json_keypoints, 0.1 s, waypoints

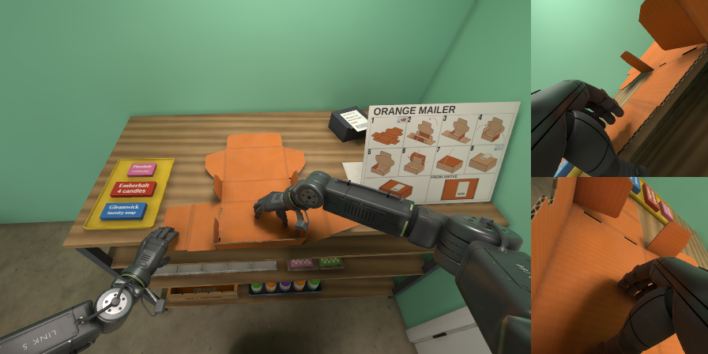R 491 -40 14, 1 2 -100, 39 92 2, 74, tips 13 -3 105, 18 83 105, 3 83 106, -11 84 102, -23 83 88. L 427 240 5, 58 -8 -81, -76 30 -58, 58, tips 13 -4 105, 18 -74 105, 3 -74 105, -11 -75 102, -23 -76 91. Base. Head -3 49. Camera 126 -3 631, 65 -3 -76, -5 -100 0
{"right": {"points": [489.9, -41.9, 134.3, 473.3, -83.3, 13.4, 509.5, 3.2, 15.2], "thumb": [12.8, -3.4, 105.1], "index": [18.0, 83.1, 105.0], "middle": [3.0, 82.9, 105.6], "ring": [-10.5, 83.5, 102.1], "little": [-23.2, 83.1, 88.4]}, "left": {"points": [357.7, 250.3, 102.5, 397.5, 251.9, -17.3, 457.0, 228.7, 27.6], "thumb": [12.7, -3.8, 104.7], "index": [17.8, -74.5, 105.3], "middle": [3.2, -74.5, 105.3], "ring": [-10.6, -74.8, 102.5], "little": [-23.4, -75.5, 91.0]}, "base": [0.0, 0.0, 0.000], "head": [-0.052, 0.861]}

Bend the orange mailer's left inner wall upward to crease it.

{"right": {"points": [490.8, -42.7, 123.8, 472.4, -86.7, 3.6, 510.0, 2.2, 4.0], "thumb": [13.8, -3.2, 105.2], "index": [17.9, 82.2, 104.6], "middle": [2.0, 86.7, 107.0], "ring": [-10.5, 83.7, 102.1], "little": [-23.1, 82.4, 88.6]}, "left": {"points": [388.4, 247.8, 119.5, 427.9, 250.4, -0.1, 487.1, 227.7, 43.7], "thumb": [12.9, -4.5, 104.7], "index": [17.8, -74.6, 104.9], "middle": [3.2, -74.6, 105.4], "ring": [-10.6, -75.0, 102.5], "little": [-23.3, -75.7, 91.0]}, "base": [0.1, 0.0, 0.000], "head": [-0.045, 0.861]}
